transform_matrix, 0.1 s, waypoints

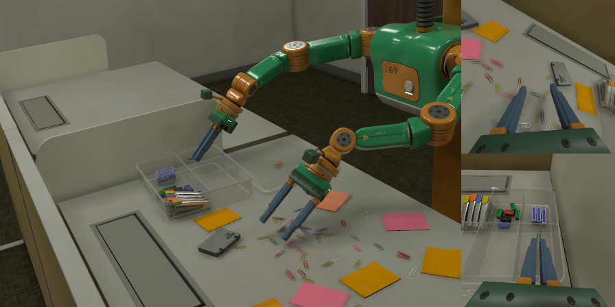R 626 -229 52, 68 -5 -73, -11 -99 -3, 6. L 631 188 38, 78 1 -63, 34 -85 40, 50. Camera 1131 1105 668, -38 -84 -40, -89 45 -10
right matrix: 0.725 -0.111 0.680 0.626 -0.102 -0.993 -0.054 -0.229 0.681 -0.030 -0.732 0.052; gripper: 0.006
left matrix: 0.534 0.337 0.775 0.631 0.526 -0.851 0.008 0.188 0.662 0.404 -0.631 0.038; gripper: 0.050

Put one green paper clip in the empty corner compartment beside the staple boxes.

right matrix: 0.724 -0.111 0.681 0.630 -0.101 -0.993 -0.054 -0.229 0.683 -0.029 -0.730 0.028; gripper: 0.005
left matrix: 0.534 0.331 0.778 0.631 0.525 -0.851 0.001 0.188 0.662 0.408 -0.629 0.038
